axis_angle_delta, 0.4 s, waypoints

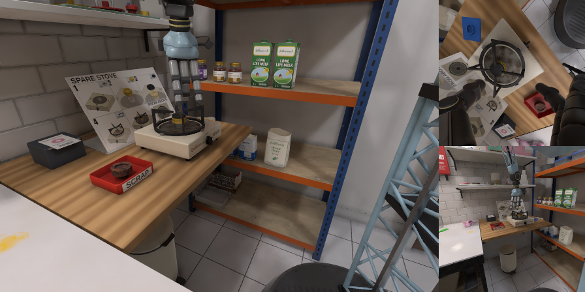R 580 -330 240, 9 -19 -98, -40 89 -21, 105, tips 0 -67 176, 30 121 160, 0 61 178, -30 124 157. Base. Camera 379 395 379, 9 -90 -43, -99 -10 1

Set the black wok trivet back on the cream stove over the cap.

position: -3.6 4.3 3.9; rotation: -0.11 0.33 -0.94 0.4; gripper: 10.2; thumb: 0.0 0.3 0.0; index: 0.0 0.4 -0.4; middle: 0.0 0.0 0.0; ring: 0.0 0.0 0.0
base: 0.0 0.0 0.0
